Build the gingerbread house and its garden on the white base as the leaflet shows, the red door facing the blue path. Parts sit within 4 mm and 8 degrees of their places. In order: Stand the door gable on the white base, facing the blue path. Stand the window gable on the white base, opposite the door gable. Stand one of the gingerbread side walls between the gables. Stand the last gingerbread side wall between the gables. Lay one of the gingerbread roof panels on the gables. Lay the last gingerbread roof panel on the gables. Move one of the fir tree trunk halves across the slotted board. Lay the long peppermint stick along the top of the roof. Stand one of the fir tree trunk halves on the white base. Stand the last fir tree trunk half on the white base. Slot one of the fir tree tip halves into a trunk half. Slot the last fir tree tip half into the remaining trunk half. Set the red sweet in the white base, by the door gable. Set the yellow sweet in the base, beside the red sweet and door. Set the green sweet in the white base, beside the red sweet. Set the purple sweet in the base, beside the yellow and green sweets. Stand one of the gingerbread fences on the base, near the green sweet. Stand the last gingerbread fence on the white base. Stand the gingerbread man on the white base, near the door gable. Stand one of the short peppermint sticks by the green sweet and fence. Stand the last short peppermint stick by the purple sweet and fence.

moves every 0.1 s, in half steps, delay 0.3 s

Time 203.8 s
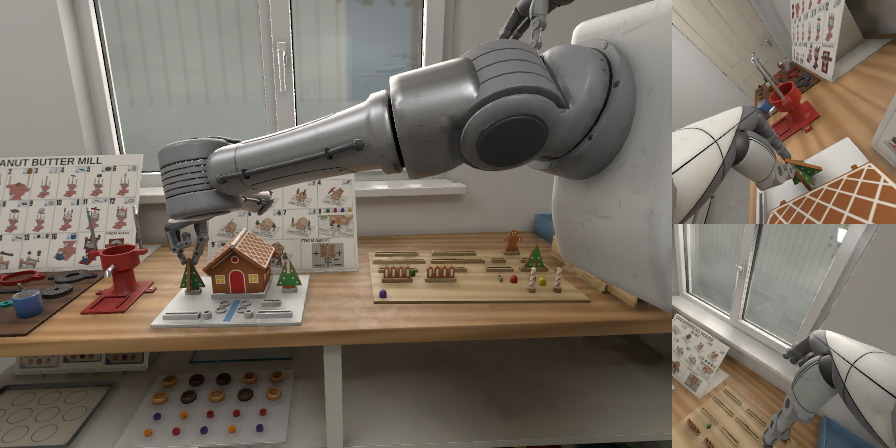C516 R595469481470594513480481596104t509490633i525612635m507613635r489613631e695461460 L408580472492600499599508506001t516463634i517440636m507452568r489453560e451519385

L507462497t499504500i499494500m500503506r500501506
L514440499500502500500t500499500i500500501m500502504r500501505e495472501
L530424501498504499500t500497500m499500505r500502504e494464499
L555422505498510499500e494464499
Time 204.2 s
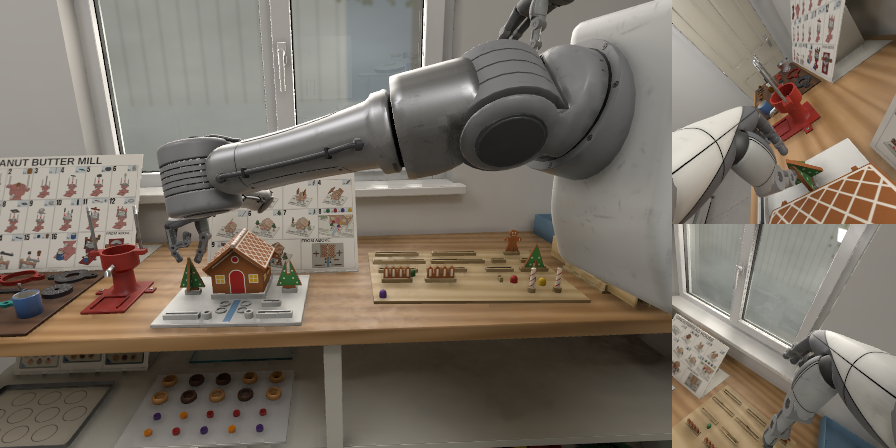C516 R594469481470594513480481596104t509490633i525612635m507613635r489613631e695461460 L408578472492600499599508506017t515473634i516427634m507452574r489454565e451518385

L579432508500516500500m500499502e495472497
L597452509500518500500i500501500m500500502r500500501e498484503
L607474508498520499500
L610492510499522497500i500501500
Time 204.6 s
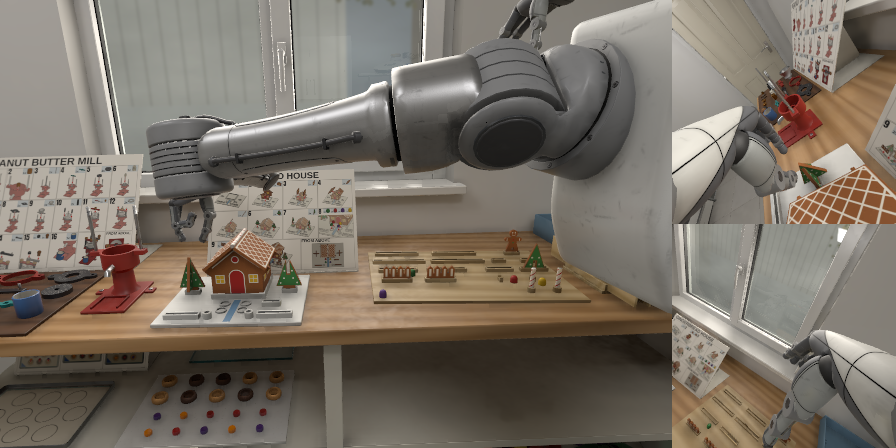C516 R595469481470594513480481596104t509490633i525612635m507613635r489613631e695461460 L416563473491600499600509501016t515472634i516426635m506453579r489457571e449509383

L612500511499524497500
L613504509499524497500
L613506509498524499500e511518528
L613508509498524499500e515520534
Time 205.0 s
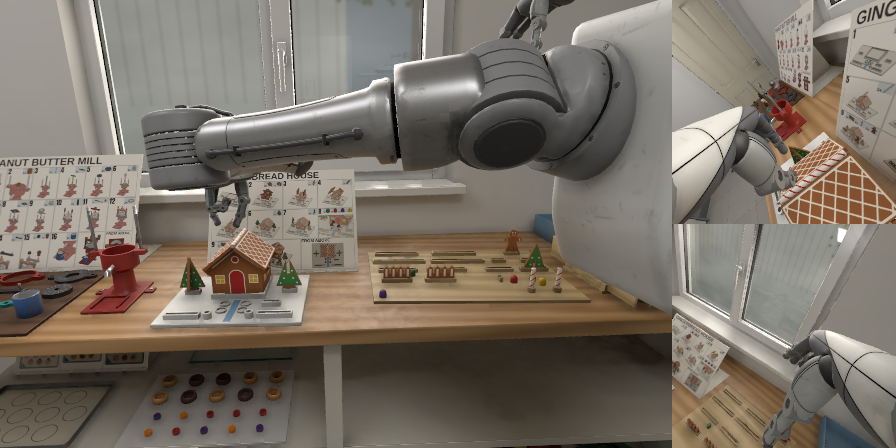C516 R595469481470594513480481596104t509490633i525612635m507613635r489613631e695461460 L436558475491600500599509488015t515472634i516427636m507454580r489457571e449509383

L615506510499524497500e519526539
L615506510499522497500e521528543
L615506510499522497500
L613508509499524497500
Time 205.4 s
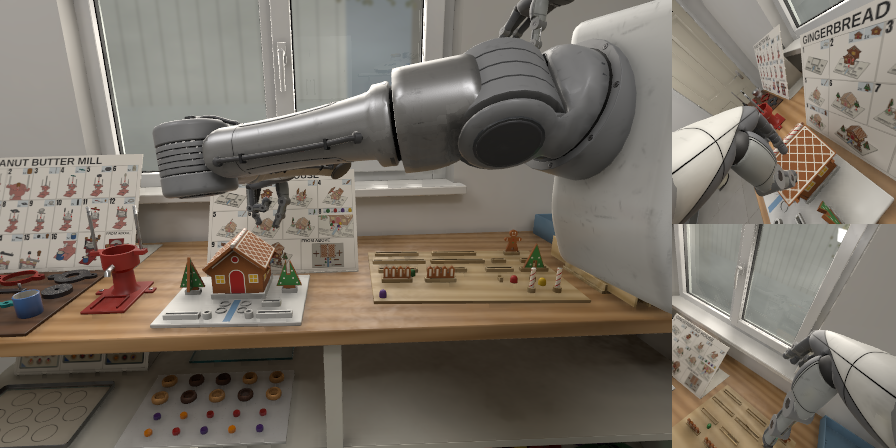C516 R595469481470594513480481596104t509490633i525612635m507613635r489613631e694461460 L459560478491600501595509470015t515472634i516427636m507454580r489456571e451513387

L613506509498524499500
L612506508498524499500e533508559
L612506508499522497500e530490560
L612504508499522497500e532480563
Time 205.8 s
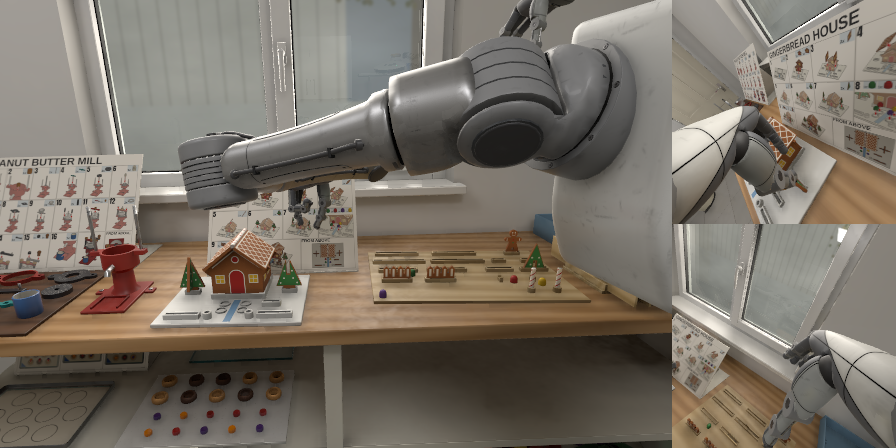C516 R595469481470594513480481596104t509490633i525612635m507613635r489613631e694461460 L483561480493600503589508455015t515472634i516427636m507454580r489456571e455519396

L612504508500524500500e536476565
L610506510500524500500e542480567
L610506510499522497500e548478568
L609506509499522497500e552482566
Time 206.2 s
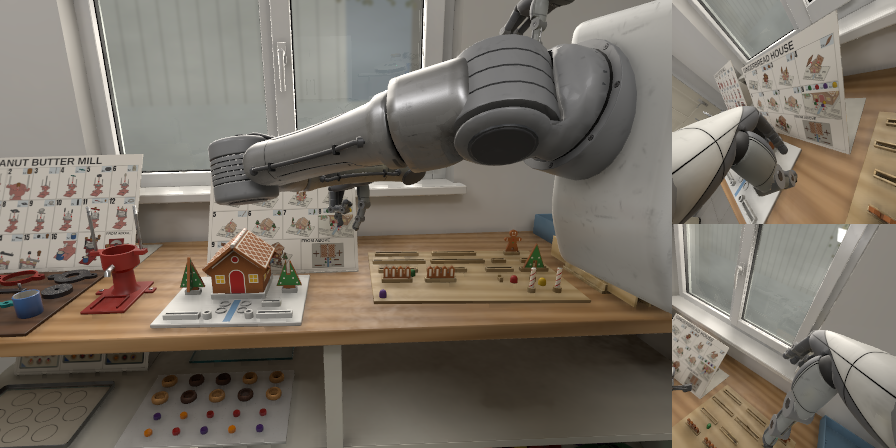C516 R595469481470594513480481596104t509490633i525612635m507613635r489613631e694461460 L507563483494600503580507440015t515472634i516427636m507454580r489456571e462519409

L609504509499524497500e558500560
L610504507499524497500e559494558
L610504507499522497500e565484559
L609506509501522498500e570492555
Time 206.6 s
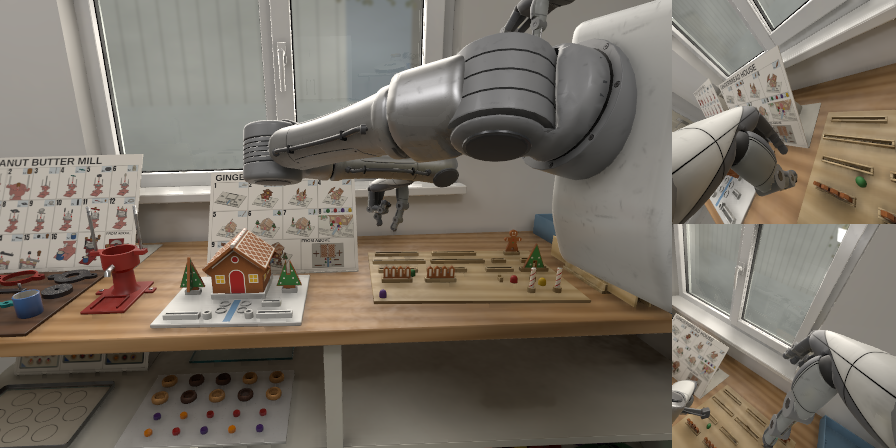C516 R595469481470594513480481596104t509490633i525612635m507613635r489613631e694461460 L531565485494600504568507427015t515472634i516427636m507454580r489456571e472514423

L609506509501524498500
L609504509499524497500
L609504509499522497500
L609506509501522498500e578506537
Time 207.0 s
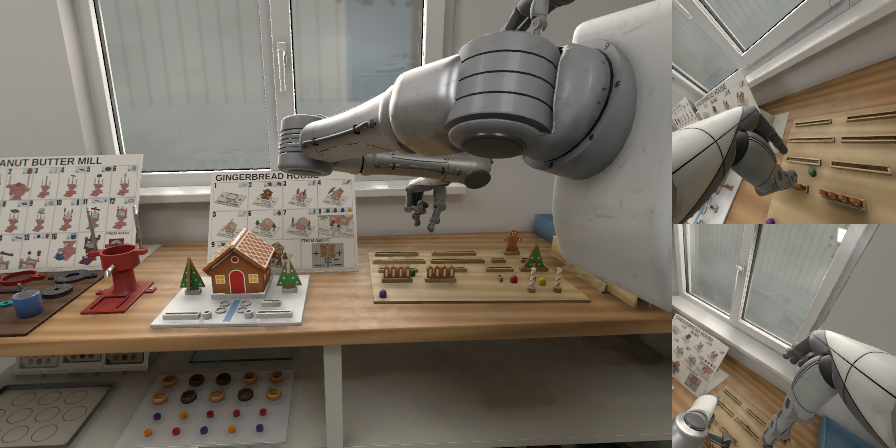C516 R595469481470594513480481596104t509490633i525612635m507613635r489613631e694461460 L554566488495600505555507417015t515472634i516427636m507454580r489456571e486513436

L607506508501524498500e580502534
L608504506501524498500e580502529
L607504508501522498500e581504525
L609506509501524498500e583502521
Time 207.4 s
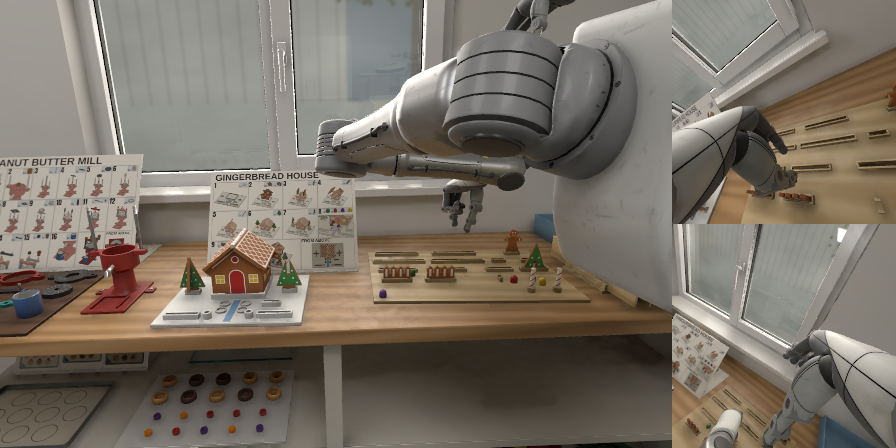C516 R595469481470594513480481596104t509490633i525612635m507613635r489613631e694461460 L578568490497600505540506409015t515472634i516427636m507454580r489456571e503515445

L606508509501524498500e579502516
L604508508502522497500e577506511
L600510508502522497500e575506507
L584516508502518497500e563506503
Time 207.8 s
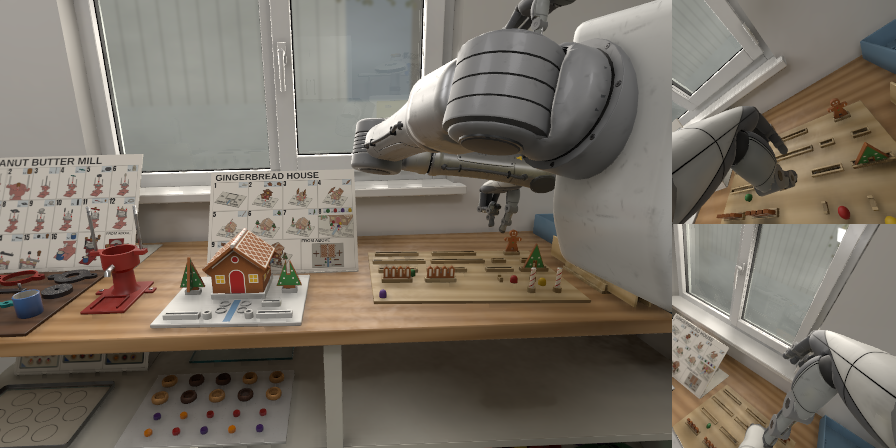C516 R595469481470594513480481596104t509490633i525612635m507613635r489613631e694461460 L605570493497600505522505402015t515472634i516427636m507454580r489456571e526515452

L563522507502514497500
L533524503501508498500
L507524500
L496514500
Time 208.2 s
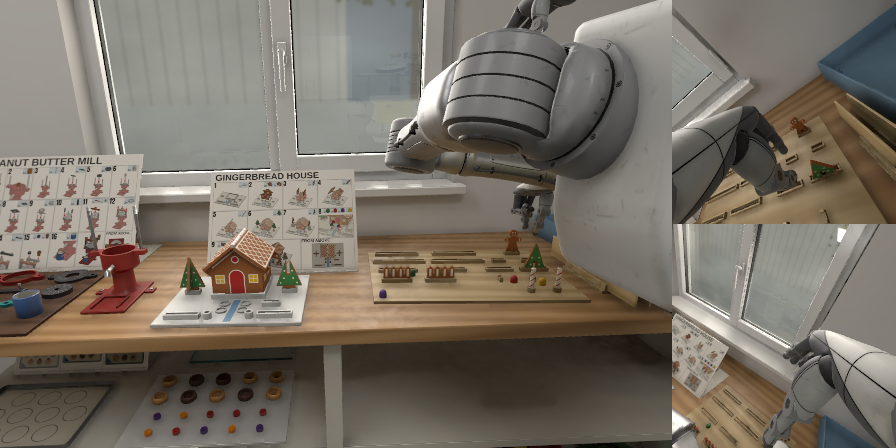C516 R595469481470594513480481596104t509490633i525612635m507613635r489613631e694461460 L623573495498600505509505401015t515472634i516427636m507454580r489456571e538516453

L496506500
hold
L499500497
hold
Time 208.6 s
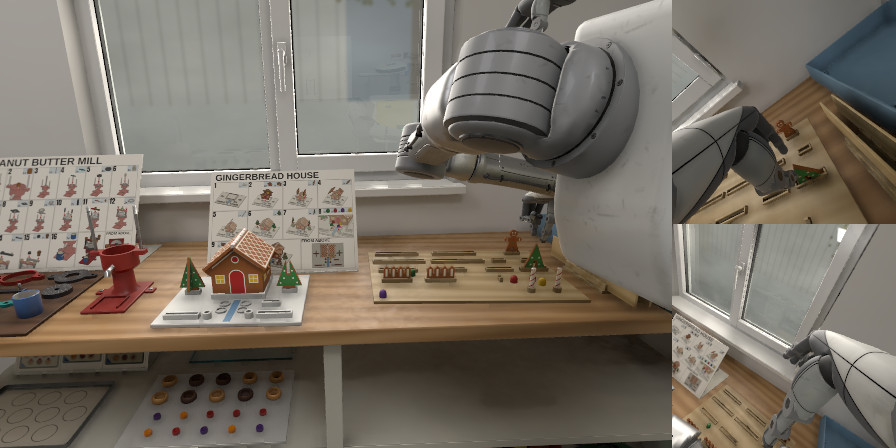C516 R595469482470594513480481596104t509490633i525612635m507613635r489613631e694461460 L628577496499600505505505400015t515472634i516427636m507454580r489456571e541518453

hold
hold
hold
L495498497
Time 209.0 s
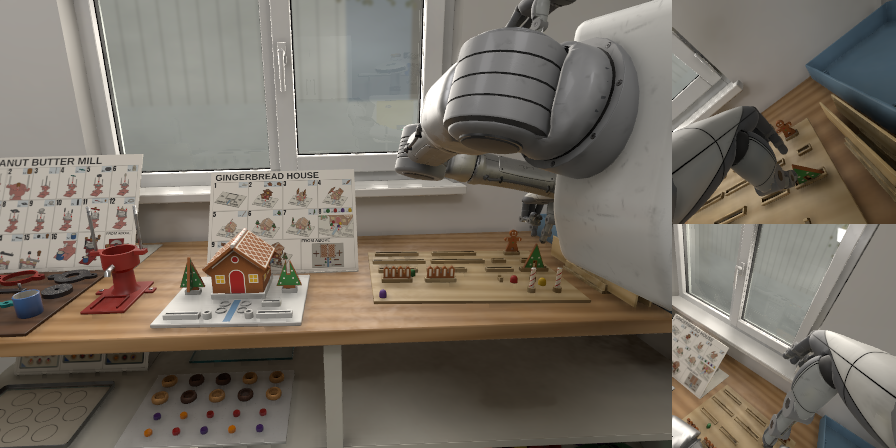C516 R595469481470594513480481596104t509490633i525612635m507613635r489613631e694461460 L628578496499600505505506400015t515472634i516427636m507454580r489456571e541519452

L492500498
hold
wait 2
Le498528492
L499496497e499570478
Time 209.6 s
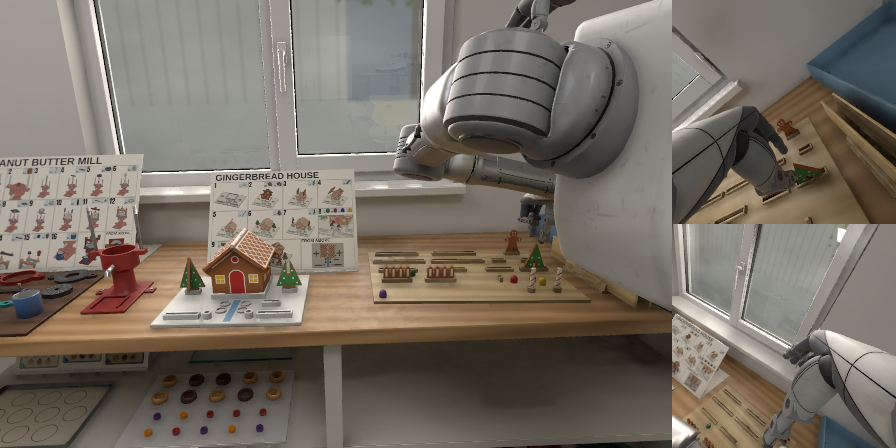C516 R595469481470594513480481596104t509490633i525612635m507613635r489613631e694461460 L627578496499600505505506400015t515472634i516427636m507454580r489456571e541519452

Le507598465
Le515604455
Le525600450
Le532594447
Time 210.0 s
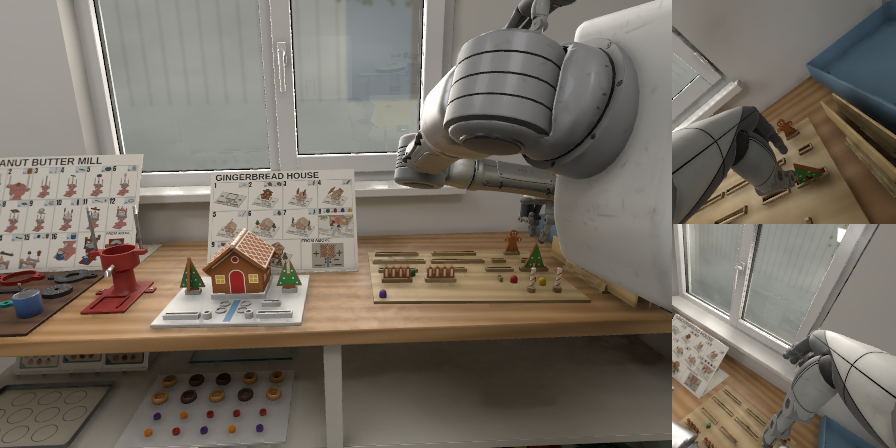C516 R595469481470594513480481596104t509490633i525612635m507613635r489613631e694461460 L627578496499600505505505400015t515472634i516427636m507454580r489456571e541526450

Le540584445
Le547576440
Le541556450
L498500496
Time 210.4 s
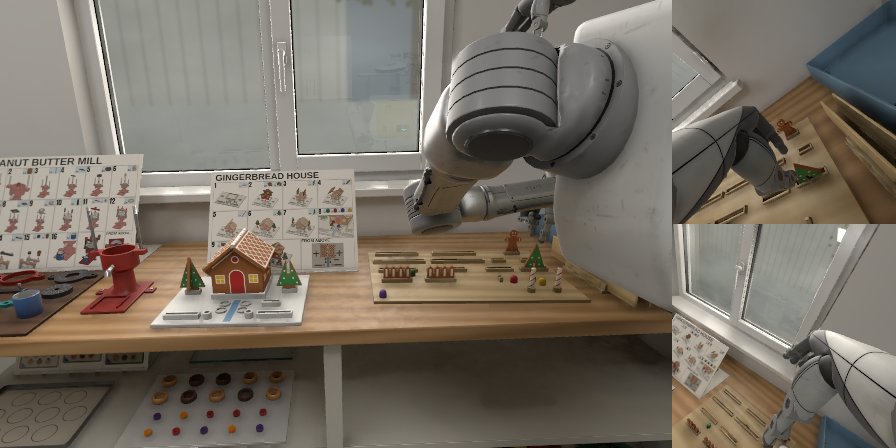C516 R595469481470594513480481596104t509490633i525612635m507613635r489613631e694461460 L627578496500600505505505400015t515472634i516427636m507454580r489456571e545547440

hold
hold
L498518499t500498500i500503500e491498504
L501536498501500498500t501496500i500505500e482494508
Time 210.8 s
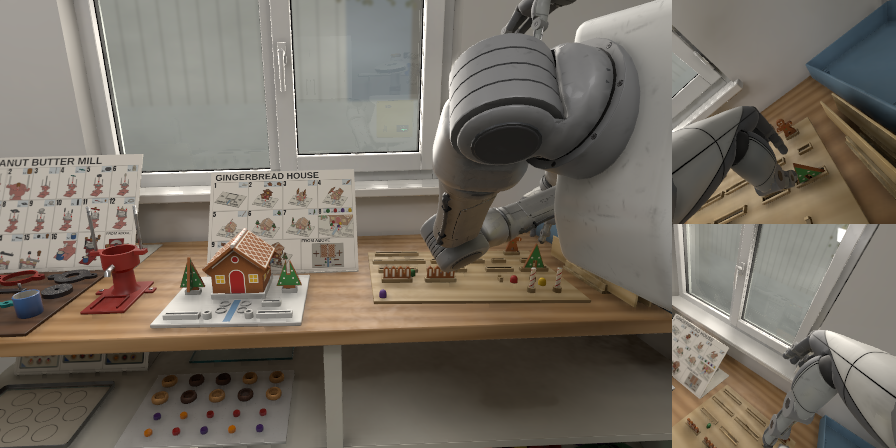C516 R595469481470594513480481596104t509490633i525612635m507613635r489613631e694461460 L627578496500600505505505400015t515472634i516427636m507454580r489456571e553558431

L500534500i500505500e480492509
L496522500t500496500i500506500e486492508
L497512498t500497500i500506500e492496505
Lt501497500i501506500
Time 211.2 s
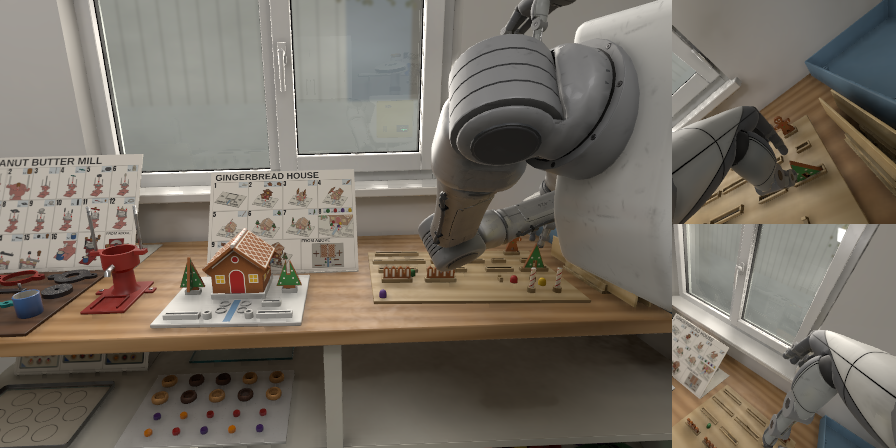C516 R595469481470594513480481596104t509490633i525612635m507613635r489613631e694461460 L627583496500600506505506400011t515469634i517430636m507454580r489456571e550557432

Lt501497500i501506500
Lt501496500i501506500
Li500506500
Lt501496500i501506499
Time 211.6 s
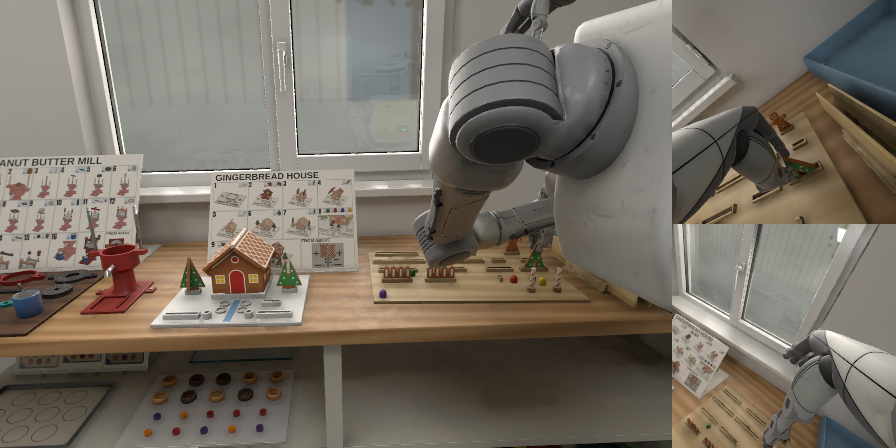C516 R595469481470594513480481596104t509490633i525612635m507613635r489613631e694461460 L627586496500600506505506400005t516466634i517436636m507453580r489456571e549557433

Li500504499
Lt500496499i501506498m500500499r500500499
Lt501490497i502511496m500500497r500500497
L499496497t501486495i503515494m500500496
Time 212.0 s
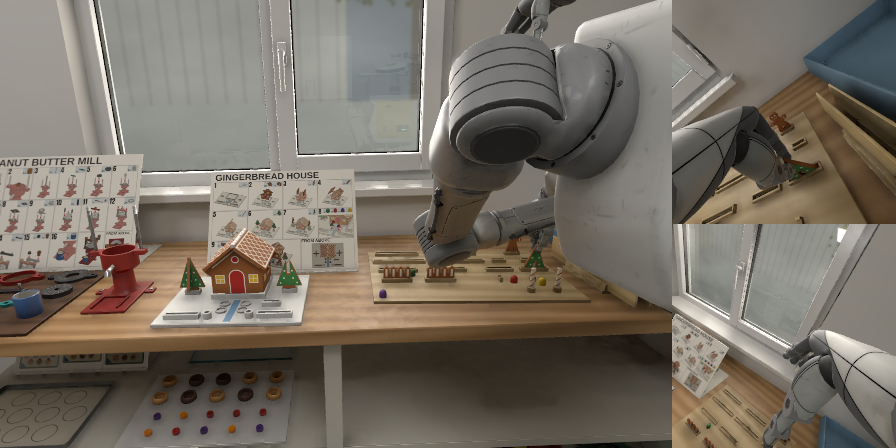C516 R595469481470594513480481596104t509490633i525612635m507613635r489613631e694461460 L627586496500600506505506400000t516463634i518442636m507453580r489456571e549557433

L499486497t501486495r500500497e498490508
L497476498500502500500t501486495i502515494m500500497r500500497e493480516
L481470496500506500500t501486496m500500497r500500497e477484515
L463466492500510500500t501486496m500500497r500500497e460492509
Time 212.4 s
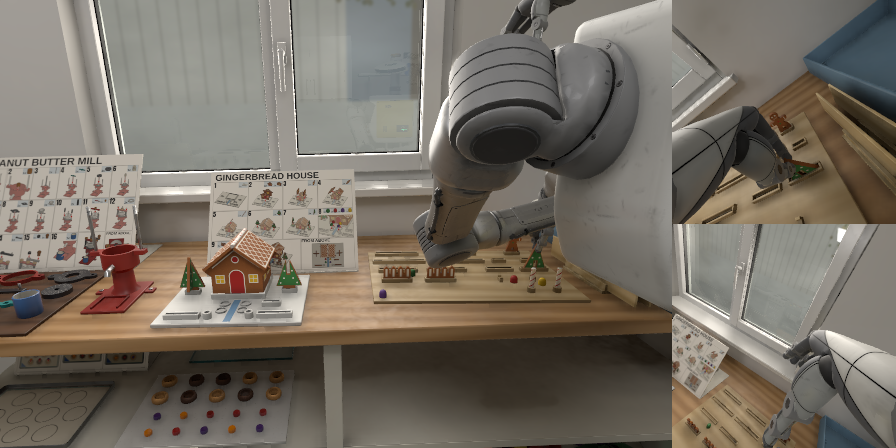C516 R595469481470594513480481596104t509490633i525612635m507613635r489613631e694461460 L627585496500600506505506400000t517461634i519444636m507453577r489456569e549557433

L435468487500516500500t501486496m500500497r500499497e428498504
L411472485500524500500t501486495m500500497r500499497
L395476484500528500500t501486495m500500497r500499497
L392480482498530499500t501486495m500500497r500499497
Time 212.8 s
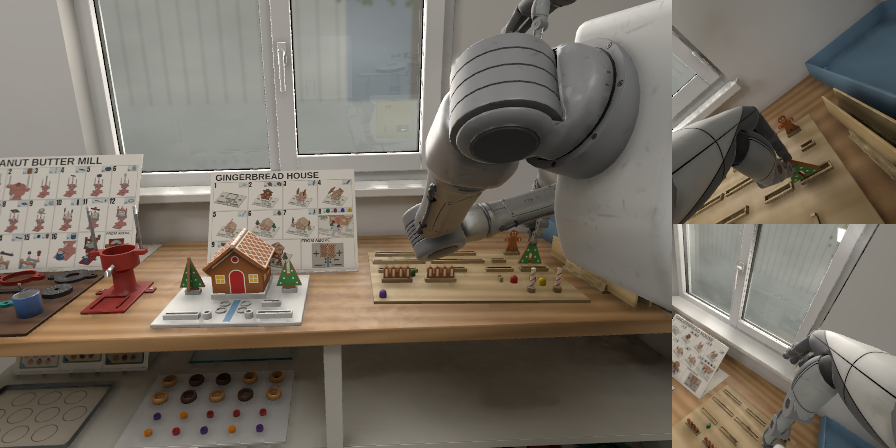C516 R595469482470594513480481596104t509490633i525612635m507613635r489613631e694461460 L622579495500600506500506400000t517461634i518444636m507453574r489456565e544555435

L392482482497530501500t501486495m500499497e386502465
L390484481499530502500t501486495r500499499e386494460
L390484481500530500500t501486495m500499498r500499499e383482458
L389484483498530499500t501486495m500499499e382470456
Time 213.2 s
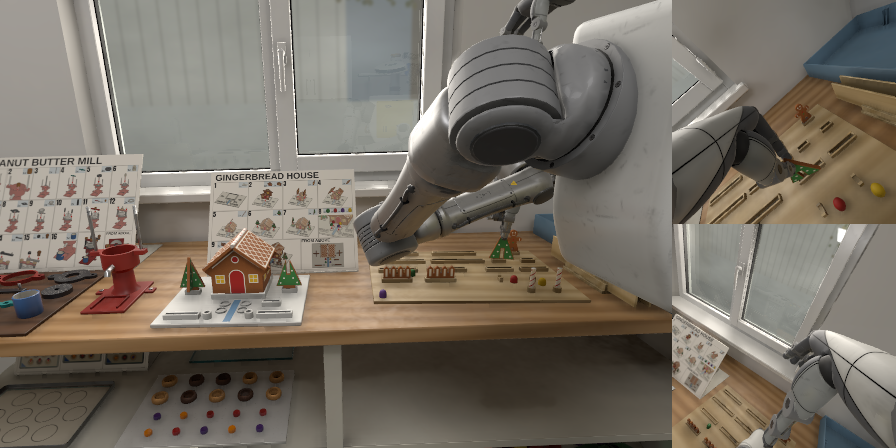C516 R595469482470594513480481596104t509490633i525612635m507613635r489613631e694461460 L600575492502600506479506402000t517461634i518443636m507453570r489455561e520555432

L391484484498530499500t501486496e387462451
L391482484498530499500t501486496
L392482482498530499500t501486496
L392482482500528500500t501486495
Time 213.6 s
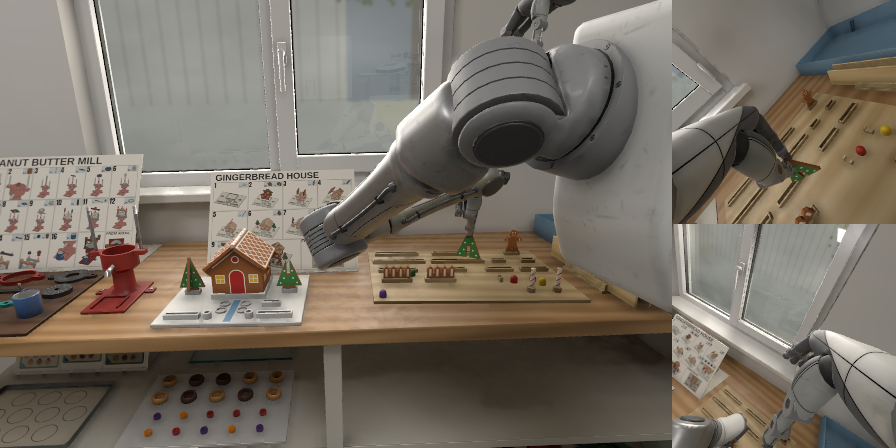C516 R595469481470594513480481596104t509490633i525612635m507613635r489613631e695461460 L577571488503600506458506409000t517461634i518443636m507452568r489454560e495552422

L389484483499528502500t501486495
L391484484497530501500t501486495
L391482484498530499500t501486495
L391482484498530499500t501486495
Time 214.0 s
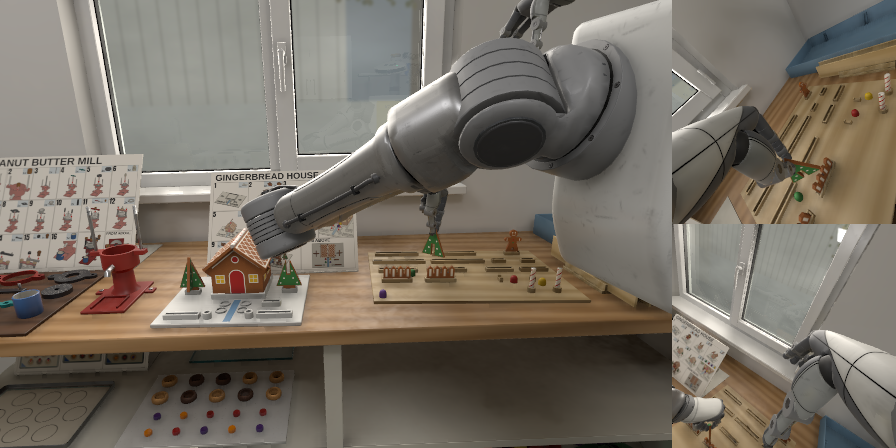C516 R595469481470594513480481596104t509490633i525612635m507613635r489613631e695461460 L554568485503600505439506421000t517461634i518443636m507451568r489454560e473542409

L391484484498530499500t501486495
L391484484498530499500t501486495
L393482485500528500500t501486495
L393482485500528500500t501486495
